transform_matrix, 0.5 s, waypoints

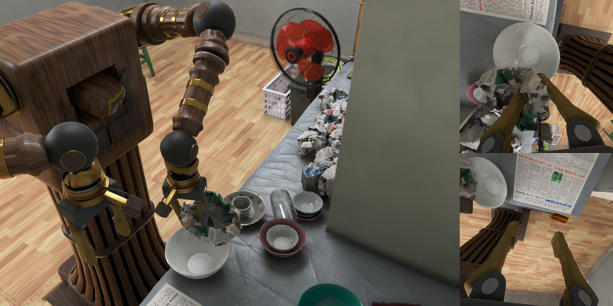R 428 -250 275, 0 0 -100, 0 -100 0, 60. L 431 -45 139, -1 0 -100, -91 -41 0, 1. Camera 886 -481 829, -47 62 -63, 81 58 -4
right matrix: 1.000 0.001 0.004 0.428 0.001 -1.000 -0.001 -0.250 0.004 0.001 -1.000 0.275; gripper: 0.060
left matrix: 0.411 -0.912 -0.007 0.431 -0.912 -0.411 0.004 -0.045 -0.006 0.004 -1.000 0.139; gripper: 0.001

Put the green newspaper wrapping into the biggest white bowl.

right matrix: 1.000 0.001 0.003 0.428 0.001 -1.000 -0.001 -0.250 0.003 0.001 -1.000 0.275
left matrix: 0.411 -0.912 -0.003 0.431 -0.912 -0.411 -0.002 -0.069 0.001 0.003 -1.000 0.066; gripper: 0.000
